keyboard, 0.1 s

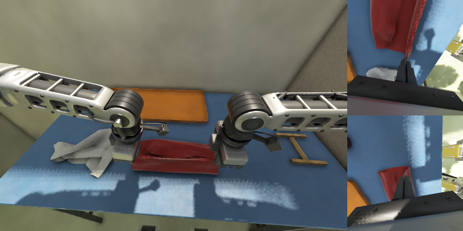R 138 379 185, 0 100 2, -6 2 -100, 2. L -131 379 199, -17 98 3, -6 2 -100, 2. Base. Camera 467, 0 71 70, 100 0 0

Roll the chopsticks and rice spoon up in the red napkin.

R> d1 r7 w21 x2 L> d2 r6 w21 x2
